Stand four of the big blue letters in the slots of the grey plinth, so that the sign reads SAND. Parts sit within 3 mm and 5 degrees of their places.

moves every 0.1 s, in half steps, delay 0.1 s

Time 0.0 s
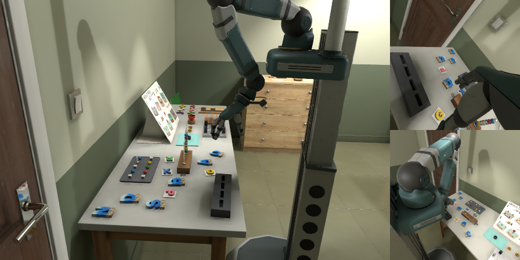C520 R536608529500600499405500468096t515488623i521606624m504606625e521478528

hold
Rm500498500
Ri498500500m500481499
Ri496500500m500456485
Ri495500500m501446462
Rm502460457
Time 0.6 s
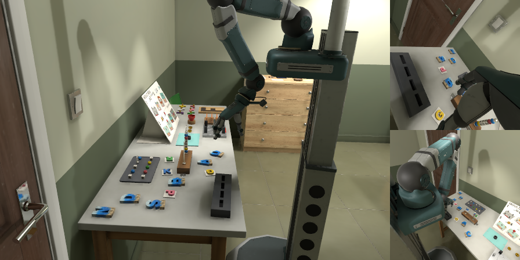C520 R536608529500600499405500468076t515488623i517605624m505552598e521478528

Ri498500500m502483470
Rm501496488
Rm500499494
Rt500501500i500499500m500500495
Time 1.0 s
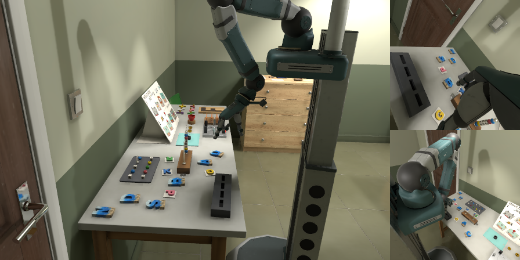C520 R536608529500600499405500468072t515488623i516605624m506543578e521478528

R490492499t500512501i500489501
R475480494502498501500t500513503i500488503m500500497
R457466490t500507501i500493501m500500499
R439452486503496503500t500509501i500490501
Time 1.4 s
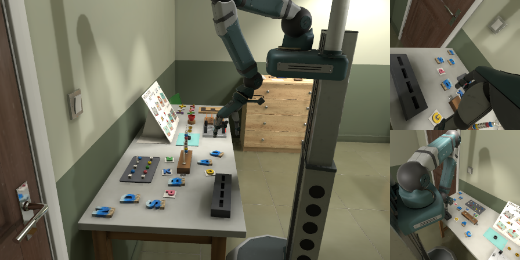C520 R531604528500600500406500467055t515499625i516594626m506543573e523471529

R423438485505494504500t500520500i500480500m500500497
R415428484508492503500t500502500i500498500m500500501
R413418483508492503500t500492499i500510499
R416412487507492504500
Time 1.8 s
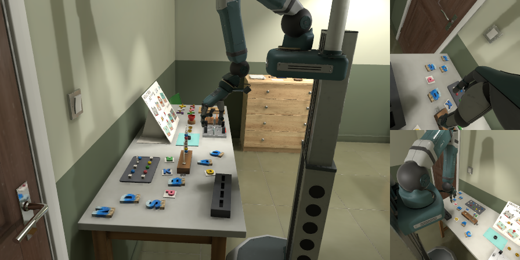C520 R513589525498600505407500462045t515505625i515588626m506543574e534449535

R424404494509492505500
R432398502509492505500
R444392509511492506500
R455388514511492506500
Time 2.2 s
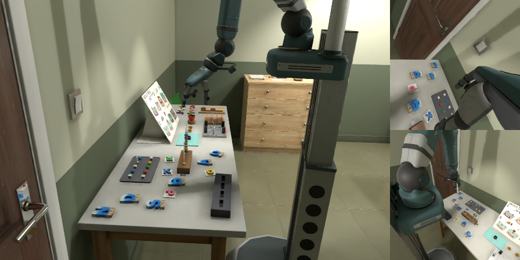C520 R498568525493599511410499456054t515499625i515594626m506543574e550431542

R472386522509494505500
R487384527509494503500
R506386532509494503500
R527390534509496503500
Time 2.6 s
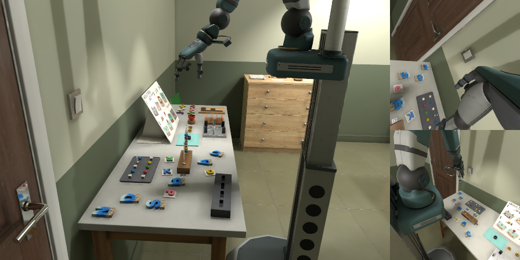C520 R495543530489598518412499452054t515499625i515594626m506543574e573419549

R537404534508496503500
R539420530506498502500
R532440525504500501500
R521460518
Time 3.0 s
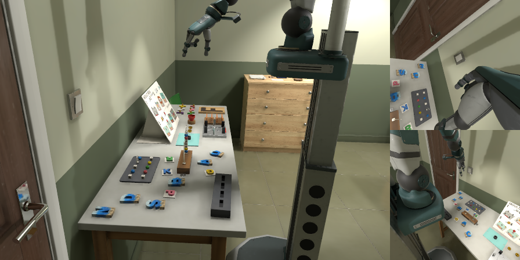C520 R503525536487597522413499450054t515499625i515594626m506543574e597415555

R511478510503500499500
R504492506
R499498502
hold
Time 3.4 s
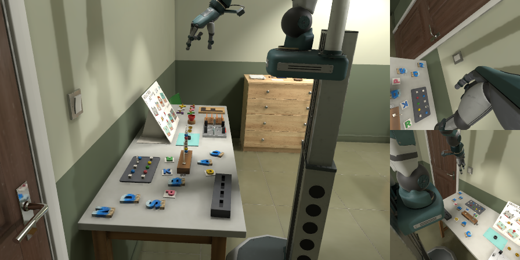C520 R504522538487597523413500450054t515499625i515594626m506543574e601415556

hold
B496500497
B485500489
B471501478
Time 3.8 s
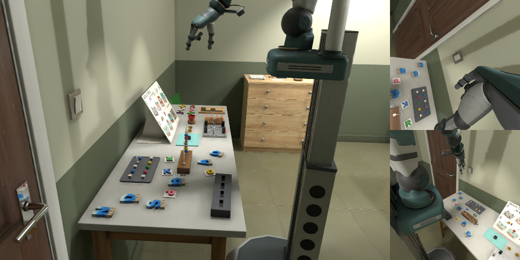C520 R505523538488597523413501451054t515499625i515594626m506543574e603415556

B458501468
R511496499 B448502461
R504498501 B441502456
B439503454
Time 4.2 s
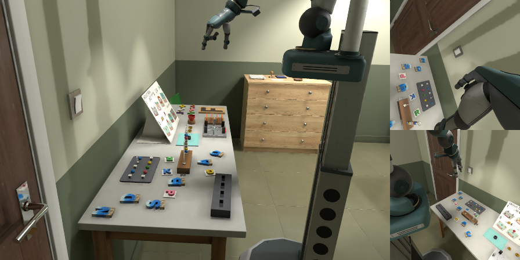C520 R529522544491597524407500463054t515499625i515594626m506543574e624415550

B441502456
B447502461
B456501468
B469501476
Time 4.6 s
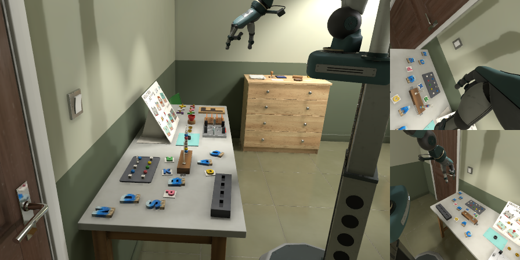C520 R548522547493597525404500473054t515499625i515594626m506543574e645415541

R494502502 B483501487
hold
hold
hold
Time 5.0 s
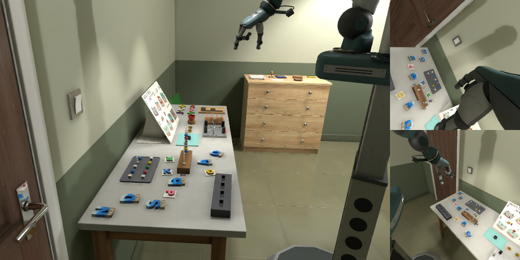C520 R550523547494597525403500475054t515499625i515594626m506543574e649415539

hold
hold
hold
hold
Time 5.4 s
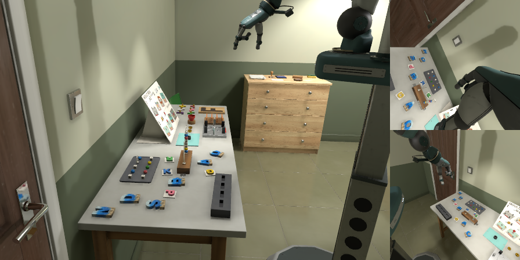C520 R551522547494597525403500475054t515499625i515594626m506543574e649415539

B500500500
R500502500
R502508500e500510500
R500516500e502518500
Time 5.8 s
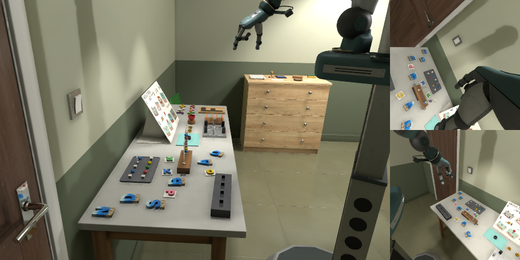C520 R551523547494597525403500475054t515499625i515594626m506543574e649415539

R500524500e502526500
R500528500e500530500
R500534500e500536500
R500540500e500540500
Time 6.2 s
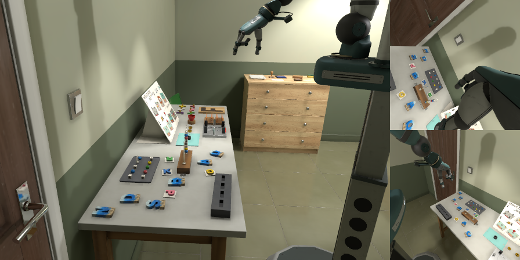C520 R551530547494597525403500475054t515499625i515594626m506543574e649421539

R500546500e496542500
R500552500e492542502
R500548500e494542500
R500544500e498542500
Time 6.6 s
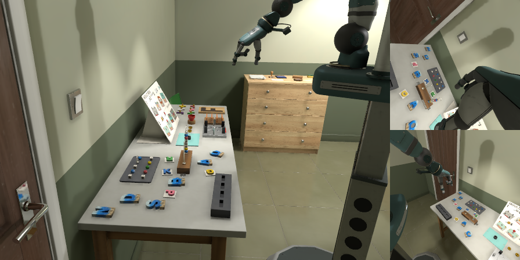C520 R551540547494597525403500475054t515499625i515594626m506543574e647430539

R500542500e500542500
R500542500e502542500
R500544500e500542500
R500540500e502542500
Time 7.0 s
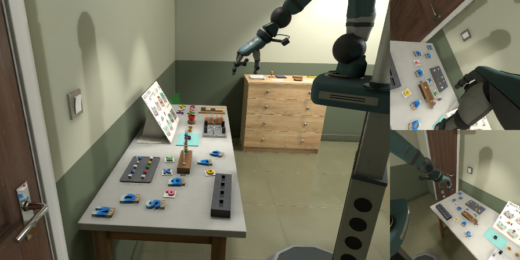C520 R551549547494597525403500475054t515499625i515594626m506543574e647440539

R500540500e502542500
R500542500e500542500
R500542500e500542500
R500540500e502542500
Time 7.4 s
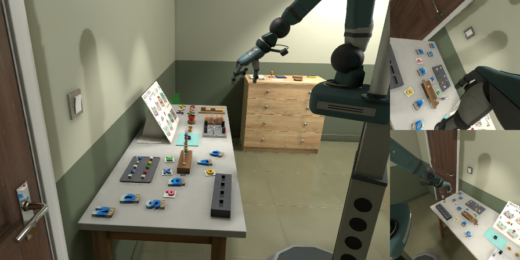C520 R551558547494597525403500475054t515499625i515594626m506543574e647449539

R500542500e500542500
R502542500e500542500
R500540500e502542500
R500542500e500542500
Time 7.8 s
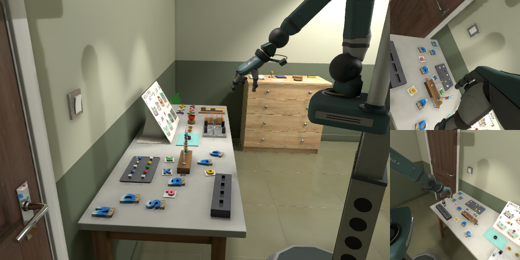C520 R551567547494597525403500475054t515499625i515594626m506543574e647458539

R500544500e498542500
R500542500e500542500
R500540502e502542500
R500542500e500542500
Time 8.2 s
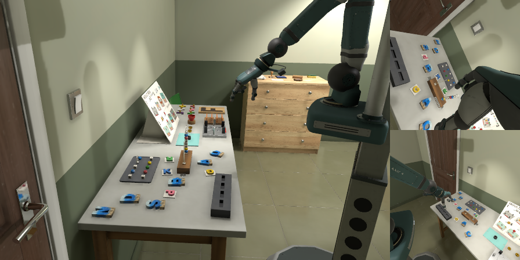C520 R551577547494597525403500475054t515499625i515594626m506543574e647467539

R500542500e500542500
R500540500e502542500
R500542500e500542500
R500542500e500542500
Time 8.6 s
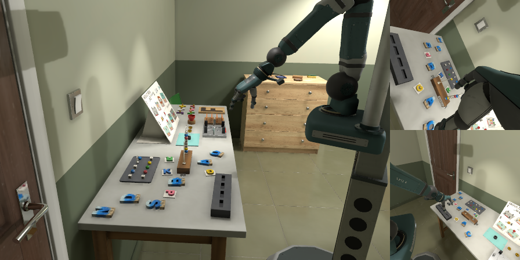C520 R551587547494597525403500475054t515499625i515594626m506543574e647476539

R500542500e500542500
R500540500e502542500
R502542500e502542500
R500542500e500542500
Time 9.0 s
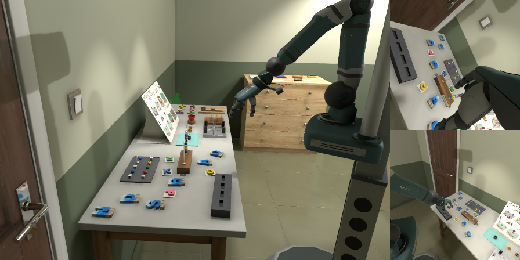C520 R551596547494597525403500475054t515499625i515594626m506543574e647485539

R500540500e500542500
R500540500e502542500
R500542500e500542500
R500542500e500542500
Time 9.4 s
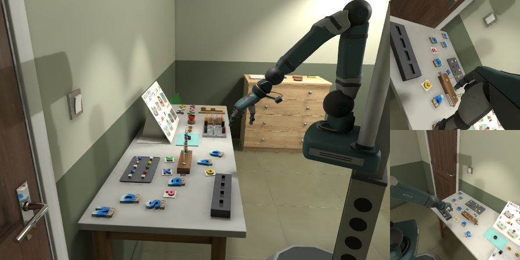C520 R551603547494597525403500475054t515499625i515594626m506543574e647494539

R500544500e498542500
R500542500e500542500
R500542500e500542500
R500542500e500542500
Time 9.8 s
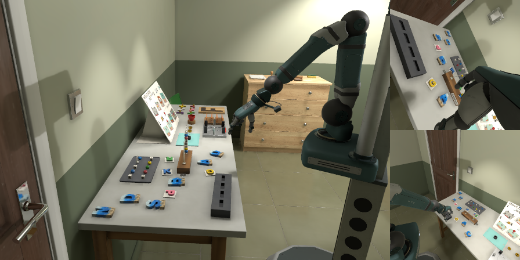C520 R551613547494597525403500475054t515499625i515594626m506543574e647503539

R500540500e502542500
R500536500e506542500
R500528500e512542499
R500522500e508530498
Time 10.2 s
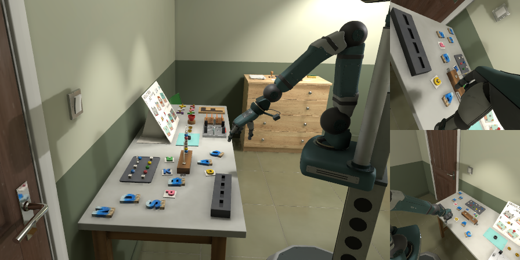C520 R551620547494597525403500475054t515499625i515594626m506543574e648512539

R500514500e502518500
R500510502e498506500
hold
R502502500
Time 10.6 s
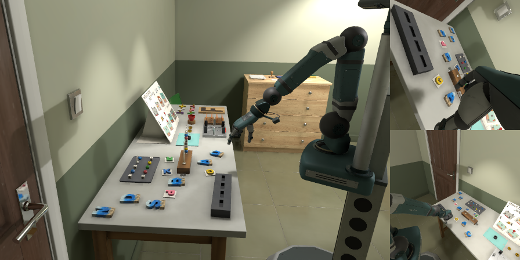C520 R551622547494597525403500475054t515499625i515594626m506543574e649515539

hold
hold
hold
R482506507500502500500
R461514516500504500500
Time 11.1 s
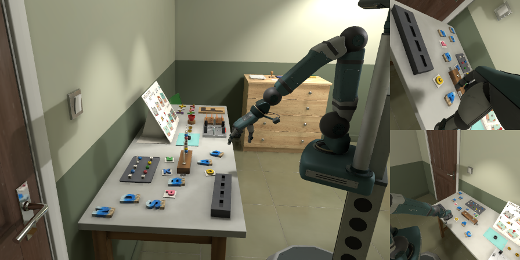C520 R551622547494597525403500475054t515499625i515594626m506543574e647514539

R438522526500504500500
R424526536502506500500
R409532545502506500500
R401538550502506502500
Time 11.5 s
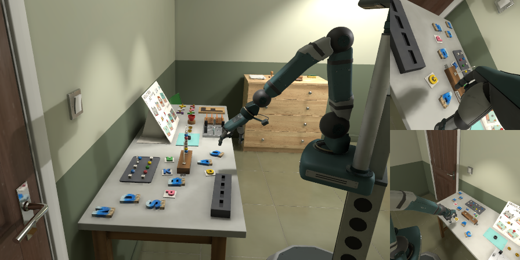C520 R537627553495597526402501479054t515499625i515594626m506543574e628517542

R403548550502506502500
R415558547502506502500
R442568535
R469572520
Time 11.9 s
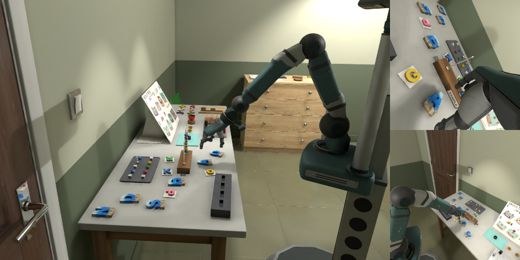C520 R517638563496596527401501483054t515499625i515594626m506543574e607525547

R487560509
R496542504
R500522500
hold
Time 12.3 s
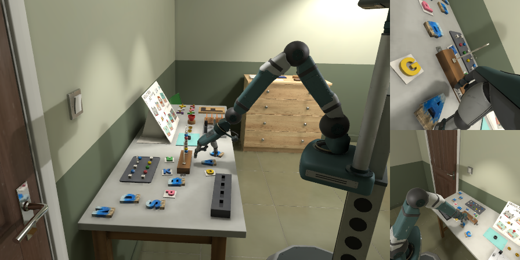C520 R515649565496596527401501483054t515499625i515594626m506543574e599530549

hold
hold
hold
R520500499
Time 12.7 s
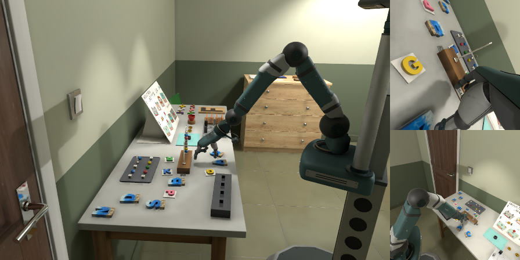C520 R515650565496596527401500483054t515499625i515594626m506543574e599530548

R542500498502500500500
R560498498
R568498498504498500500
R558500499
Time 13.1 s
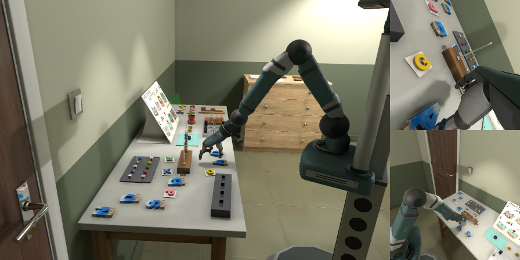C520 R524650564495596528401500483054t515499625i515594626m506543574e606526548

R542500498502500500500
R522502499
hold
hold
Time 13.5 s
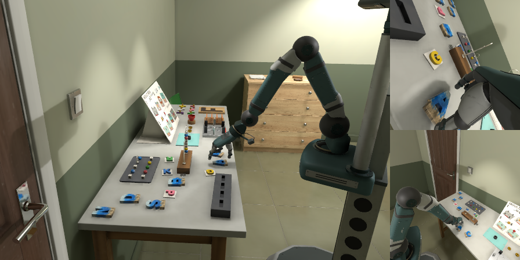C520 R532650564495595530402500482054t515499625i515594626m506543574e608524547

hold
R502514500
R504528500
R504530500
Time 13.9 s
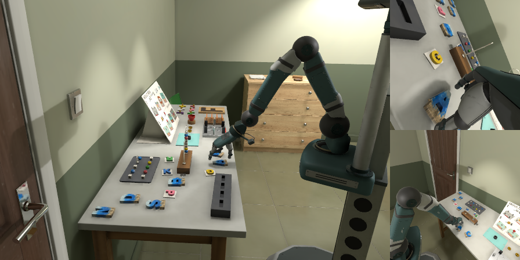C520 R532652564495595530402500483054t515499625i515594626m506543574e606525548

R502522500
hold
R500504500
hold
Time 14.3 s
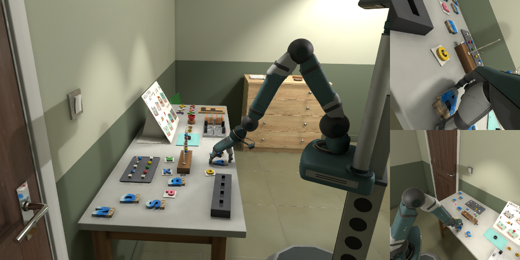C520 R532655564495595530402500483055t515499625i515594626m506543574e604527548

Rt500505501i500495501m500500499
Rt500510501i500490501m500500497
R500504500t500512501i500487501
R500506500t501512500i501488500m500500497
Rt502506500i501494500m500500497
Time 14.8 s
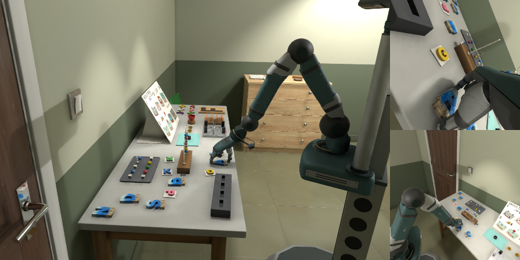C520 R532655564495595530402500483046t514505625i515588626m506543572e604527548

Rt502497499i501503499m500500497
Rt502496500i501504500m500500497
Ri500504500m500500499
Rt501502500i500498500m500500501
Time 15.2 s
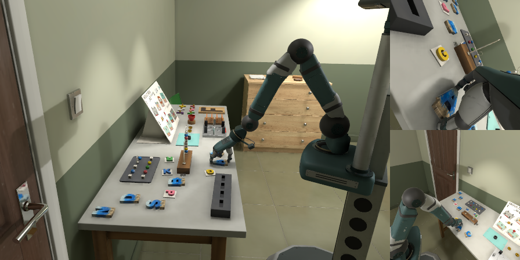C520 R532655564495595530402500483048t514504625i515589626m506544568e604527548

Rt502509500i501491500m500500502
Rt502517499i502484499m500501500
Rt502520499i502481499m500500497
R500504500
R500492500t502520499i501481499m500500497
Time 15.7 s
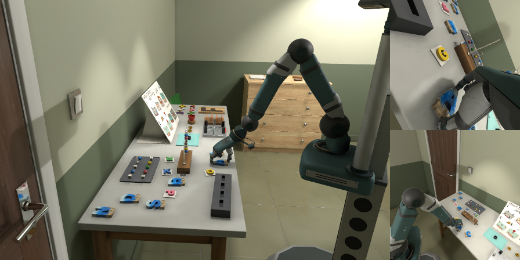C520 R532655564495595530402500483043t514507625i515586625m506544567e604527548

R500474498m500500497
R494450492500498500500
R487436479500494500500m500501498
R469432456500488500500
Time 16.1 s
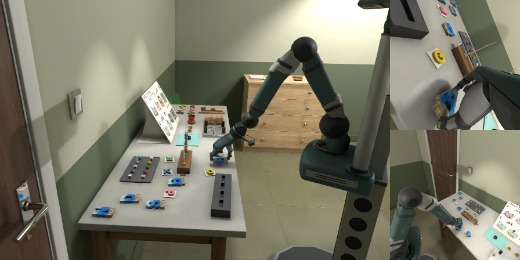C520 R532648563494595530402500481043t514507625i515586625m506544564e611523546

R452436433500482500500
R439450414500478500500
R433466404500478500500
R432478398500478500500
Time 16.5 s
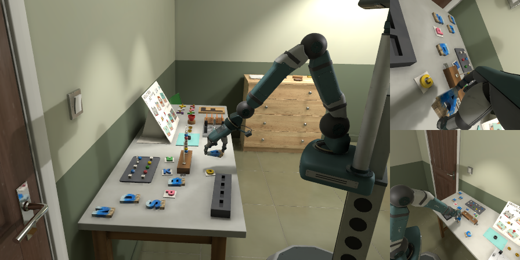C520 R519635546490595529406500466043t514507625i515586625m506545563e612522541

R432484394500478500500
R438488388500478500500
R445494385500478502500
R451498381498478502500
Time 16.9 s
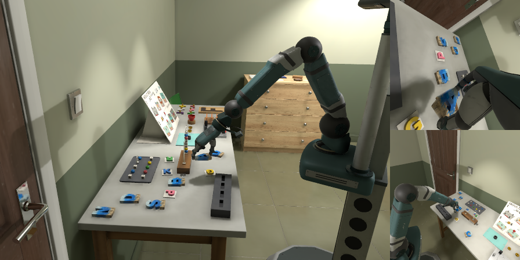C520 R507633526487595527412501453043t514507625i515586625m506545563e604526534

R457504377498480502500
R465508376498480500500
R473512376500478500500
R477514374500480502500
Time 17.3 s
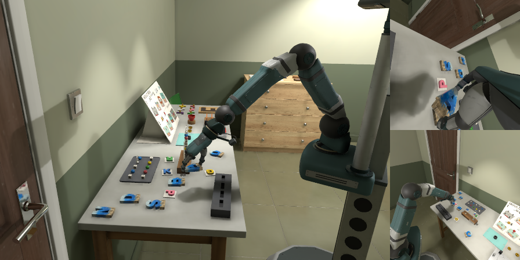C520 R498633501483595525420501440043t514507625i515586625m506545563e597532525

R477516374498480502500
R477522376498482502500
R481532385500484500500
R485544407500486500500
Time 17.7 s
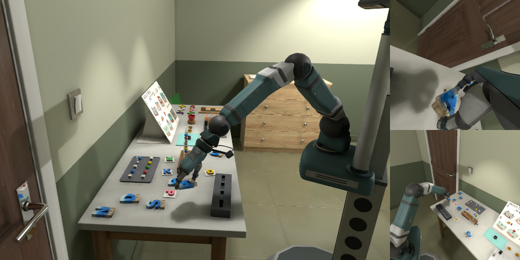C520 R492638476479595522429501430043t514507625i515586625m506545563e590542515

R490552431498490502500t500519498
R494548460
R499538484
R500520496
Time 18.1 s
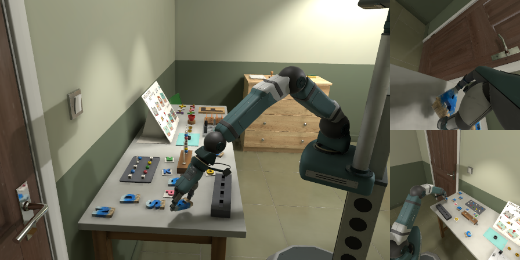C520 R490648463477595520433500426043t514507624i515586625m506545563e585550509

R502508498
hold
hold
R500514502
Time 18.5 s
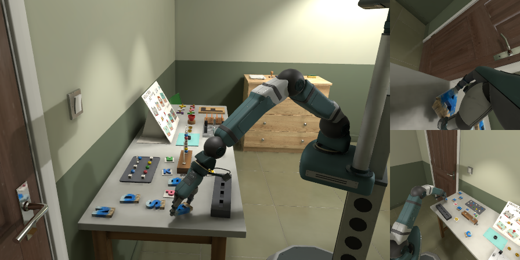C520 R490649463477595520433500426043t513507624i515586625m506545563e585550509

R500530502
R500532500
R500522500
hold
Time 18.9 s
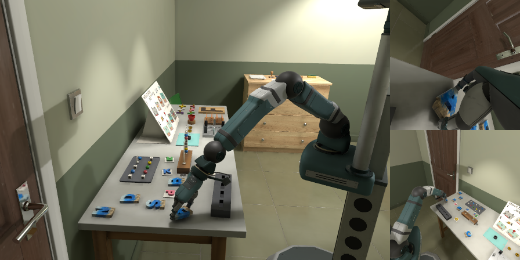C520 R490655463477595520433500426043t513507624i515586625m506545563e583553508

R500502500
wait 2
Rt501509500i501490500
Rt501500500i501500500
Rt500498500i500502500
Rt500496500i500504500
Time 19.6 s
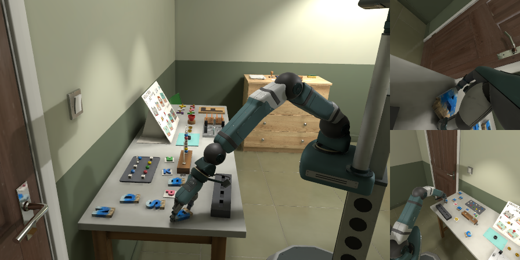C520 R490655463477595520433500426047t513505624i515588625m506545563e583553508

Rt500494500i500506500m500499503
Rt501494500i500507500m500499506
Rt502496500i501506500m500500506
Ri501503500m500500506
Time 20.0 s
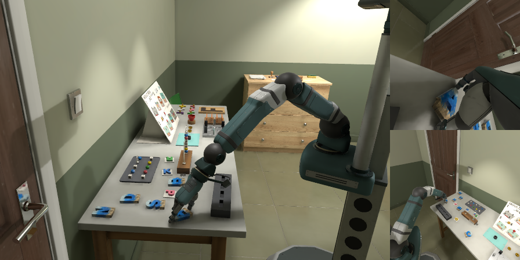C520 R490655463477595520433500426055t514499624i515595625m506544568e583553508

R500490500t502499500i500499500m500500505
R502476500i500498500
R510458497t501501500i500498500m500500502
R523444491498502498500t500501500
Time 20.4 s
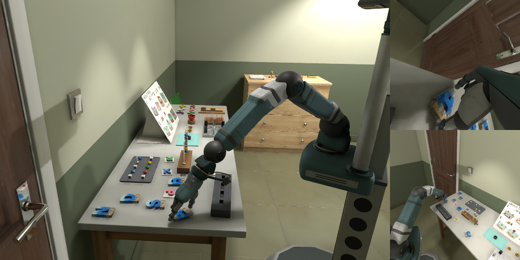C520 R491651463477595520433500426055t516499624i515594626m506544573e585550509

R545438481492506494500m500500501
R572444470485512489500
R592454463479520485500
R605464460475524481500
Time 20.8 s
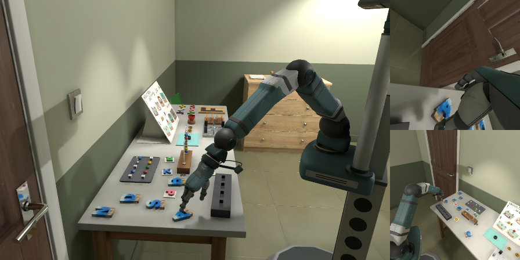C520 R508638456487599509425497434054t516500624i515594626m506544574e595539510

R610470462473526478500
R612472466475526479500
R606474472477524479500
R594476475483518483500
